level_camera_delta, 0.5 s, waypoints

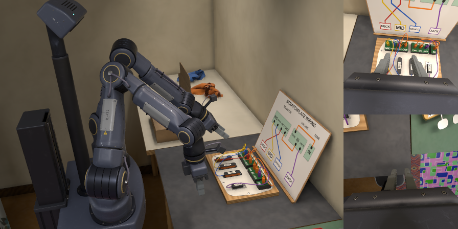R 35 776 999, 8 100 2, 17 0 -99, 18. L 158 777 1368, 68 72 11, 17 0 -99, 50. Base. Camera 975, -3 44 90, 100 8 0

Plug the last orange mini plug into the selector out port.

done
